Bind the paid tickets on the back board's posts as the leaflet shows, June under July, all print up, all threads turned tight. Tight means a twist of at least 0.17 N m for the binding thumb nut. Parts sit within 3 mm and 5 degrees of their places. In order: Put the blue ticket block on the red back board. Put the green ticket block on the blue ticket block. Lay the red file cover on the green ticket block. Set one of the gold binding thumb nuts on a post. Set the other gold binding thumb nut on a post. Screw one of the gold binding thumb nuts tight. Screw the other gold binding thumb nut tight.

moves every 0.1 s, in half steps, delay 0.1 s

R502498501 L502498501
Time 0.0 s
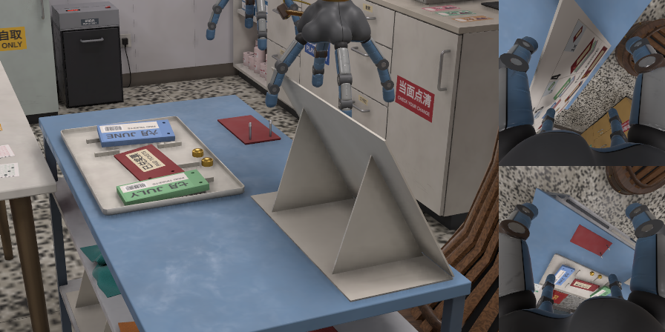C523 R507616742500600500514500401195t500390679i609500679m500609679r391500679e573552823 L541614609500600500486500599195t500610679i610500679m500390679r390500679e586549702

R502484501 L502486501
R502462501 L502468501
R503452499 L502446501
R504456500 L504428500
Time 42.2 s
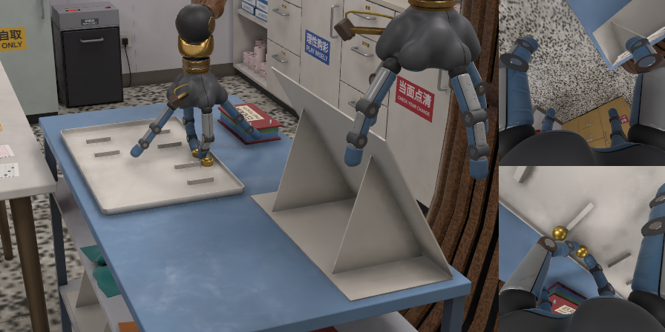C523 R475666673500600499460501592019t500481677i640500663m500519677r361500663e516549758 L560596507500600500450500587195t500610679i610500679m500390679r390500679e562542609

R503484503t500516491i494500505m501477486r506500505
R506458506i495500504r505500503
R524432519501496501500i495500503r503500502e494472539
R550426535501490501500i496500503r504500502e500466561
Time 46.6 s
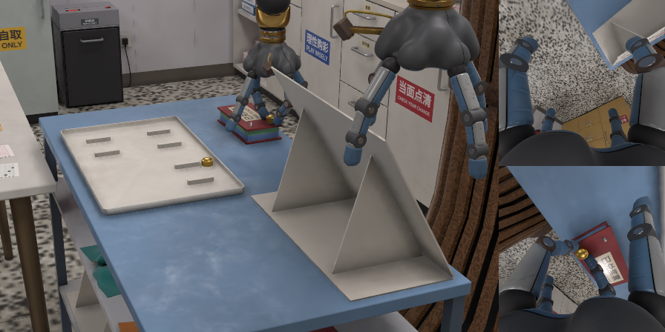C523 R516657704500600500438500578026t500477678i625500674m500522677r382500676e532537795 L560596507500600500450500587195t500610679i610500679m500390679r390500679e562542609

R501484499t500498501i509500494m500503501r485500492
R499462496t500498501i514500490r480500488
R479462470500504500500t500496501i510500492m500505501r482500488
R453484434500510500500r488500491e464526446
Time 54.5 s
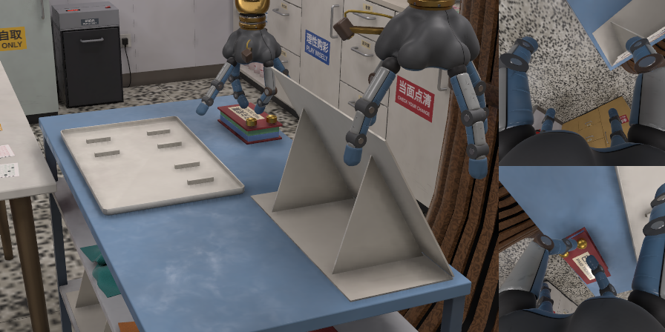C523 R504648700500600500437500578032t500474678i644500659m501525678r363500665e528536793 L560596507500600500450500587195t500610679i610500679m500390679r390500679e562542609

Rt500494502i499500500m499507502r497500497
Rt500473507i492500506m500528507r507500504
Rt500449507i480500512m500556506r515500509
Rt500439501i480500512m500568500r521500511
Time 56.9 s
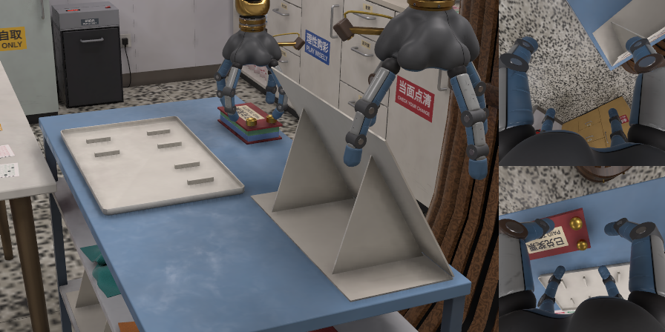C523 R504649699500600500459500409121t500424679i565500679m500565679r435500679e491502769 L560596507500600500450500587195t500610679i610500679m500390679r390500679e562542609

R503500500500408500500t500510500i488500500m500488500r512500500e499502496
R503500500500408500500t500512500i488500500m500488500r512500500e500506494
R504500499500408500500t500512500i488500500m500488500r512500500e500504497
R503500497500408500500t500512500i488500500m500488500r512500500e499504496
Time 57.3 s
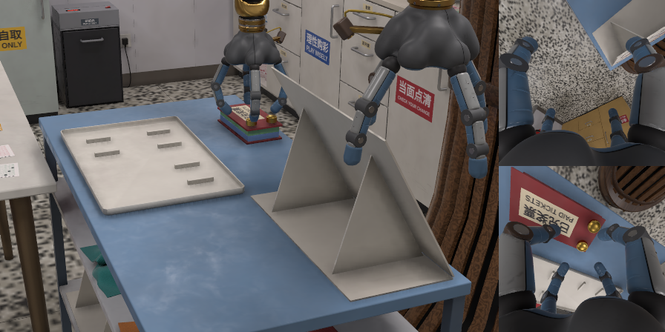C523 R505649700500600500528500404091t500439679i550500679m500550679r449500679e491503769 L560596507500600500450500587195t500610679i610500679m500390679r390500679e562542609

R501500499500408500500t500512500i487500500m500487500r512500500e499502496
R503500500501408501500t500513500i487500500m500487500r512500500e499502496
R503500500501408501500t500513500i487500500m500487500r513500500e499504496
R504500499500408500500t500513500i487500500m500487500r513500500e499504496
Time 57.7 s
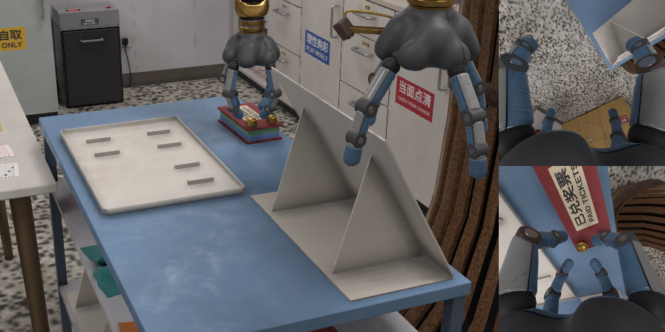C523 R504650699500600500584500446060t500455679i535500679m500534679r464500679e491503769 L560596507500600500450500587195t500610679i610500679m500390679r390500679e562542609

R504500499500408500500t500513500i487500500m500487500r513500500e499502496
R503500500500408500500t500513499i486500499m500486499r513500499e499502496
R501500499500408500500t500513500i486500499m500486499r514500499e499502496
R501500499499408501500t500512500i493500499m500493499r511500499e499502496
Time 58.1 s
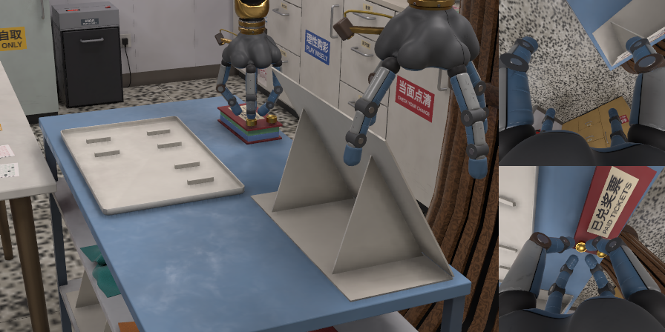C523 R504650699500600500599499514026t500472679i518500679m500518679r480500679e491503769 L560596507500600500450500587195t500610679i610500679m500390679r390500679e562542609

R504500499499408501500t500512500i494500500m500494500r506500500e499502496
R504500499500406500500t500506499i497500499m500497499r503500499e500504497
R503498500500406500500t500506496i487500494m500487494r512500494e500502497
R503500500500408500500t500504500i499500500m500499500r502500500e499502496
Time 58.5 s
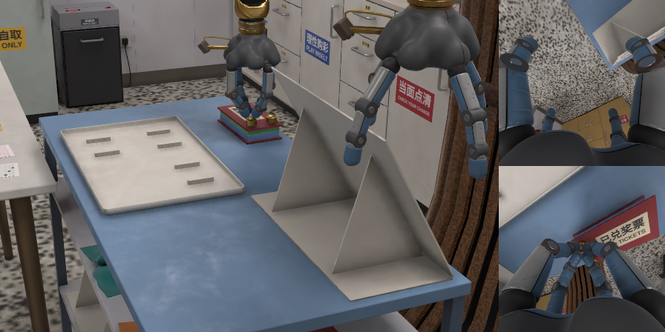C523 R505650699500600500565500576008t500484677i511500678m500512678r488500678e492504769 L560596507500600500450500587195t500610679i610500679m500390679r390500679e562542609

R503500500500408500500t500503499i494500497m500494497r505500497e500504497
R501500499500414500500t500510495i484501490m500484490r515501490e499504496
R501500499500436500500t500502501i501501501m500501501r499501501e499502496
R503500500500462500500t500501500i498501499m500498499r501501500e497500494
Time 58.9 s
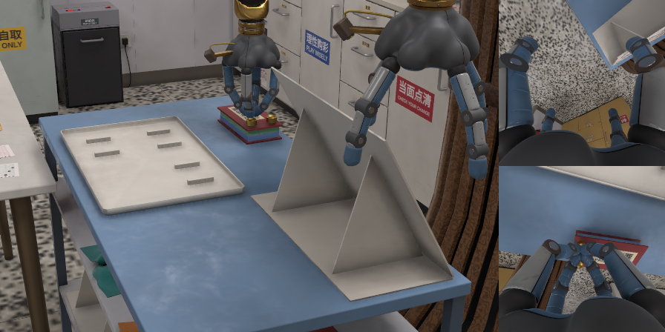C523 R504651699501600500510500600005t500486678i510499678m500511678r489499677e492504769 L560596507500600500450500587195t500610679i610500679m500390679r390500679e562542609

R503498500500482500500r502501499
Rt500501500i500500499m500499499r501500500
Ri502500501m500501500r499500501
hold
R503500500
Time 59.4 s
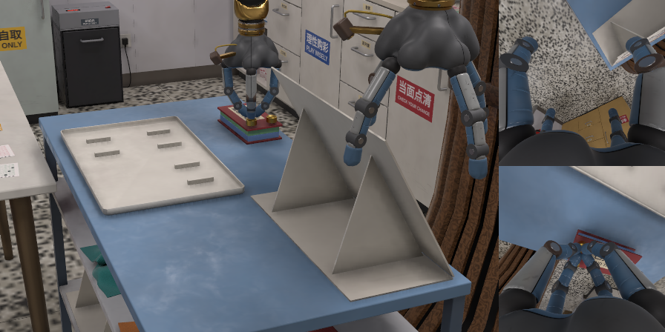C523 R504651699501600500502500600008t500486679i513500679m500513679r487500679e491504768 L560596507500600500450500587195t500610679i610500679m500390679r390500679e562542609

R504508499e506516500
R504516499500512503500e517532512
R503514500500554503500e540554539
R504510502500594500500e565574562
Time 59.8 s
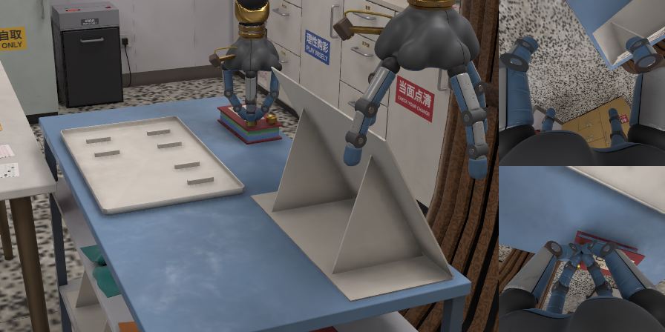C523 R504653699500600500519500598007t500486679i513500679m500514679r487500679e496510773 L560596507500600500450500587195t500610679i610500679m500390679r390500679e562542609

R504512502500612500500m500499500e581586567
R504512502499616501500i500501500e588590557
R504512502500616500500e594592546
R503510500500614500500e597592535
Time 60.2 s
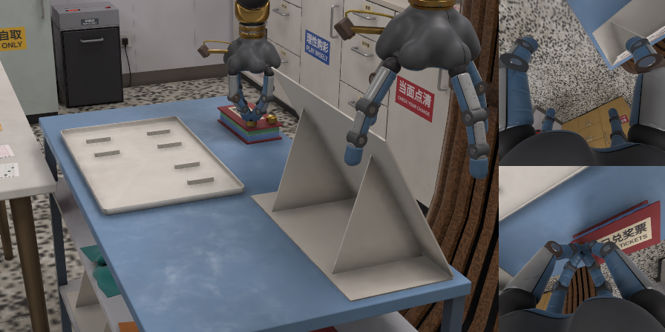C523 R505653699500600500587500550007t500486679i513499679m500513679r487500679e515527787 L560596507500600500450500587195t500610679i610500679m500390679r390500679e562542609

R504510499501614501500e600590523
R504510499501616501500e604590511
R503512500500616500500i499502500e606588501
R503510500500616500500e606584489
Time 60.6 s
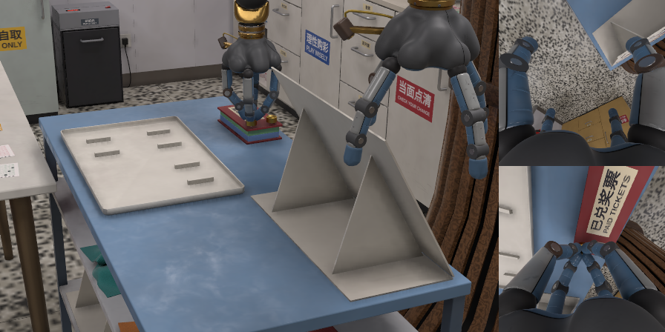C523 R504653699501600500594499466007t500486679i513499679m500513679r488500679e537545791 L560596507500600500450500587195t500610679i610500679m500390679r390500679e562542609

R504510502501616501500m499499500r499500500e605582477
R504510499501614501500e603578465
R504510499501614501500i500503500e601574455
R503510500503614500500
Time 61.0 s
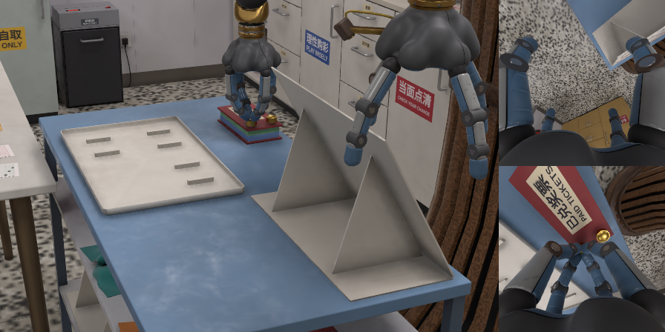C523 R505653699500600499534499406007t500486679i512499679m500512679r487499679e560561785 L560596507500600500450500587195t500610679i610500679m500390679r390500679e562542609

R503510500503608500500e555540462
R503510500501600501500r500501501e519516482
R503510500501596501500e502504493
R503510500501596499500m500500501e496502496
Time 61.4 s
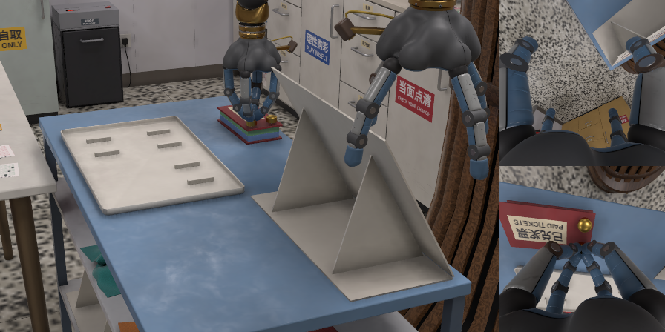C523 R505653699500600500458500409006t500486679i513499679m500512679r487499679e568566781 L560596506500600500450500587195t500610679i610500679m500390679r390500679e562542609

R504510502501596499500i500503501r500502501e496502496
R504510502500596500500m499501501e497502497
R504510502500596500500i500503500m499501500e497502497
R504512502500594500500e497502497
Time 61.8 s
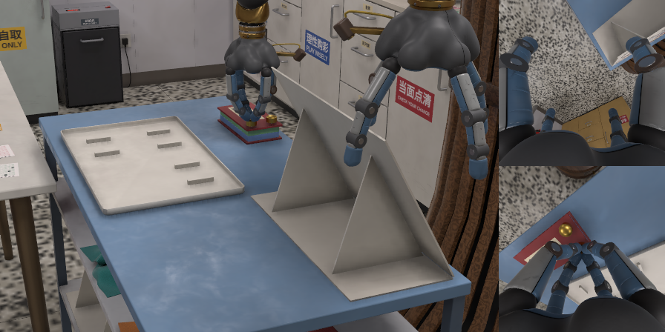C523 R505653699500600500408500460006t500486679i513500679m500512679r487500679e567566781 L560596507500600500450500587195t500610679i610500679m500390679r390500679e562542609

R503512500499594499500i500503500e497502494
R503510500499596499500e497502494
R503510500500596500500e499502496
R503512500500596500500e497502497
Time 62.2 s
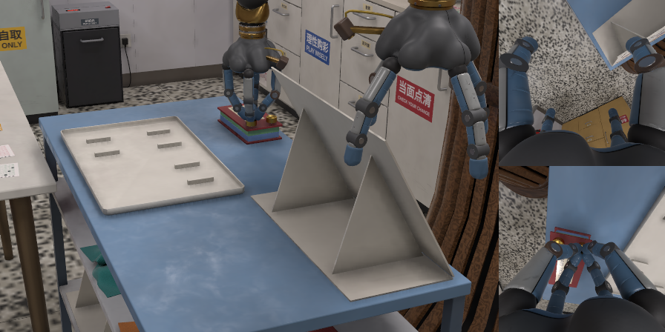C523 R505653699500600500405500530007t500487679i513500679m500513679r488500679e567566781 L560596507500600500450500587195t500610679i610500679m500390679r390500679e562542609

R503512500500596500500e497502497
R503510500500596500500r499501500e497502497
R503512500499596501500i500502500e500502497
R503512500499596501500e500502497
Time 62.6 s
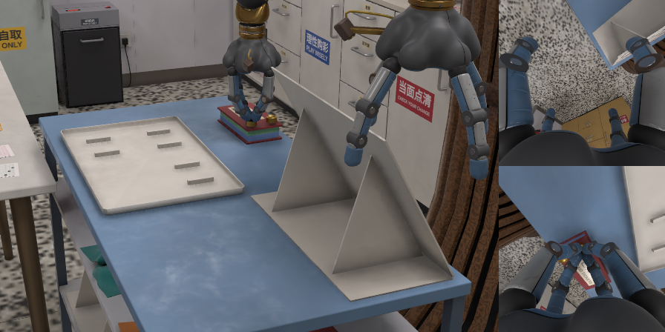C523 R505653699500600500449500586007t500487679i512501679m500513679r487500679e567566781 L560596507500600500450500587195t500610679i610500679m500390679r390500679e562542609

R504510502500596500500e499502496
R504510502499596499500e499502496
R504510502500590500500e499502496
R504510502500558500500e497502497
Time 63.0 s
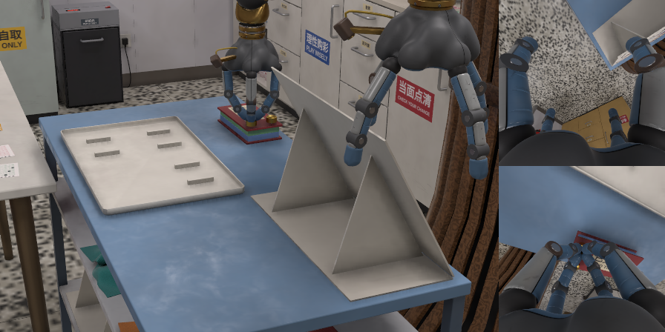C523 R504653699500600500518500598007t500487679i513500679m500513679r487500679e567566781 L560596507500600500450500587195t500610679i610500679m500390679r390500679e562542609

R504510502500522500500m499499500e497502497
Rr500500501
Ri500502501
R503510500500496500500
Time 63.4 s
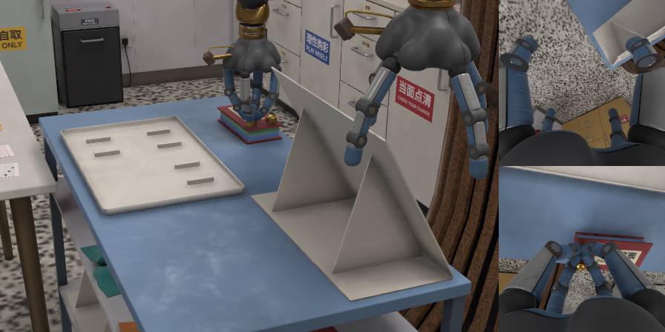C523 R505653699500600500527500596007t500487679i513500679m500513679r487500679e567566781 L560596507500600500450500587195t500610679i610500679m500390679r390500679e562542609

R503504500500458500500
R504496502500412500500i501501500
R504494502499390499500
R503496500499388499500i500499500m501499500e395426535
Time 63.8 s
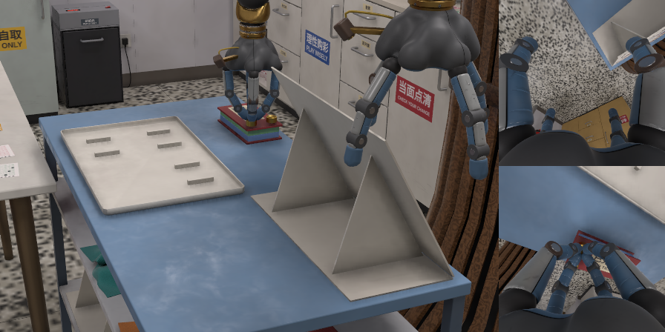C523 R505652699500600500474499596007t500487679i513502679m499513679r487500680e554558788 L560596507500600500450500587195t500610679i610500679m500390679r390500679e562542609

R503498500499388499500i499499499r501500499
R504498499499386499500
R504498499499386499500e392420501
R503496500499388499500
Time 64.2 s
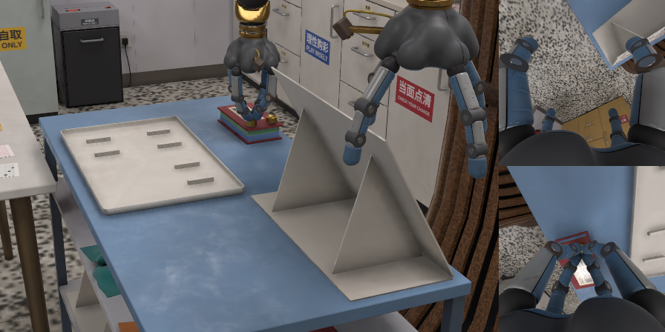C523 R505652699500600500410500543007t500487679i513500679m500513680r487500679e531541791 L560596507500600500450500587195t500610679i610500679m500390679r390500679e562542609

R503496500499388499500e396416478
R503498500499388499500
R500498500499388499500e403418454
R501498499499388499500
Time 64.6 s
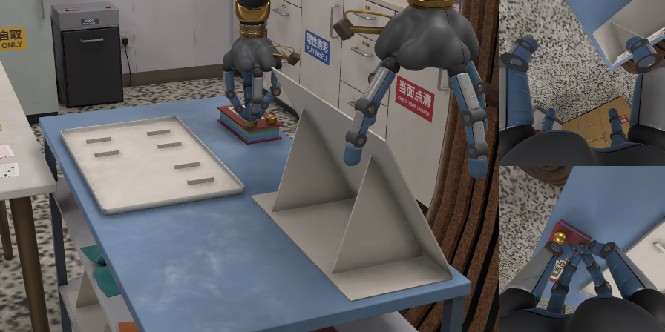C523 R505652699500600500409500459007t500487679i513500679m500513680r487500679e510523785 L560596507500600500450500587195t500610679i610500679m500390679r390500679e562542609

R503498500500390500500e412420432
R503498500500390500500
R501496499500396500500e435436427
R503496500501404499500e464464454
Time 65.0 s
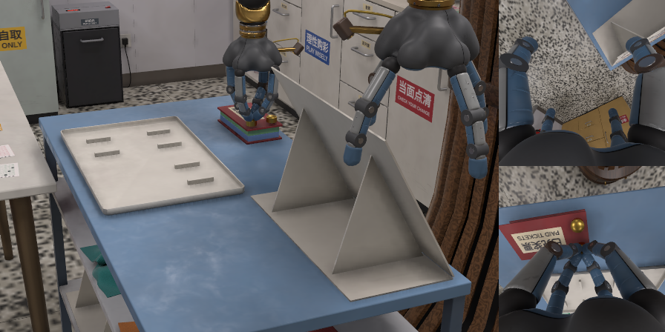C523 R505652699499600500469500405007t500487679i513500679m500513680r487500679e493507771 L560596507500600500450500587195t500610679i610500679m500390679r390500679e562542609

R504498502501406499500e488490481
R504500502500408500500e497500494
R503498500500408500500e497502494
R501498499500408500500e497500494
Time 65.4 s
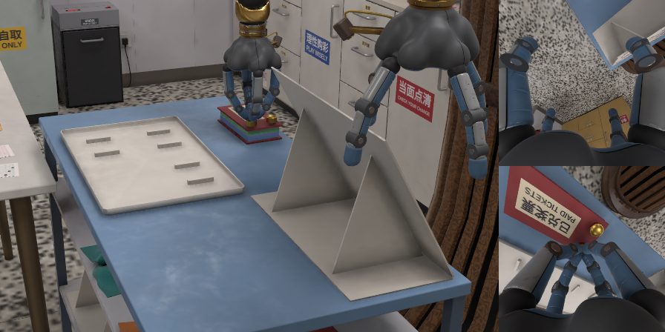C523 R505652699500600500539500408007t500487679i513500679m500513680r487500679e492505769 L560596507500600500450500587195t500610679i610500679m500390679r390500679e562542609

R503498497500408500500e497500494
R504498499500406500500e499502496
R503500500500406500500e499502496
R503502500500440500500e510514510
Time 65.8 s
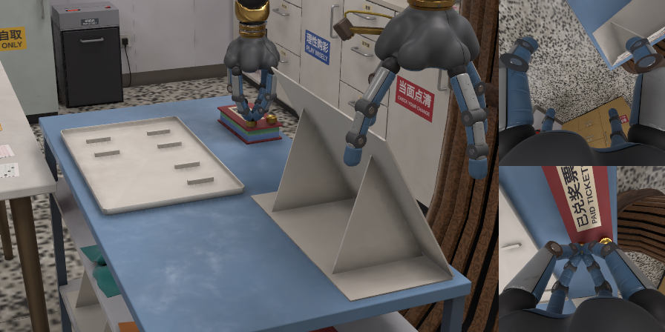C523 R505652699500600500590500456007t500487679i513500679m500513680r487500679e492505769 L560596507500600500450500587195t500610679i610500679m500390679r390500679e562542609

R503508500500520500500
R503510500501586501500
R504508502501610501500
R504508502500616500500r500499500
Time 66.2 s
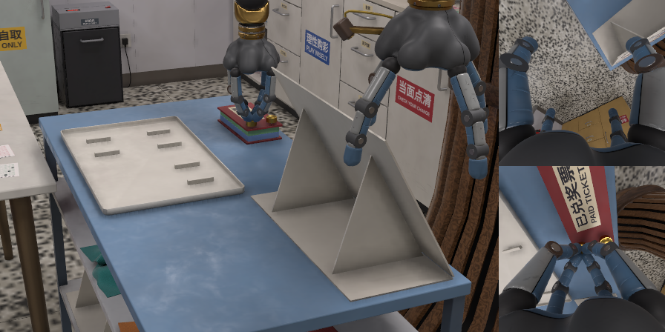C523 R505653699500600500563500422007t500487679i513500678m500513680r487501679e504518780 L560596507500600500450500587195t500610679i610500679m500390679r390500679e562542609

R504508502500616500500
R504508502501614501500i500500501m500499499
R504508502501614501500r500498501
R504508502500614500500
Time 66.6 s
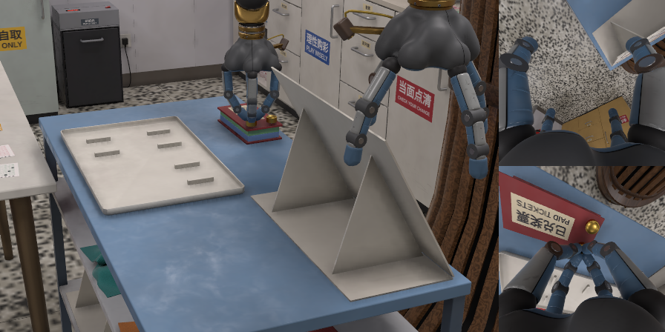C523 R505653699500600500481500402007t500487679i512500679m500514679r487501679e525535790 L560596507500600500450500587195t500610679i610500679m500390679r390500679e562542609

R504508502501614499500
R504508502501614499500r500497500
R506508500501612501500e607584478
R506508500501612501500
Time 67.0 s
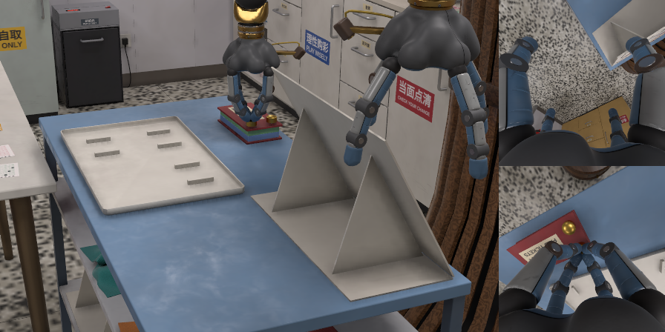C523 R504653699500600499414500450007t500487679i512500679m500514679r487501679e548553790 L560596507500600500450500587195t500610679i610500679m500390679r390500679e562542609

R506508500500614500500
R506508500501612499500r500496500
R506508500501604499500e560544459
R504508499501598501500i501500500e523518478
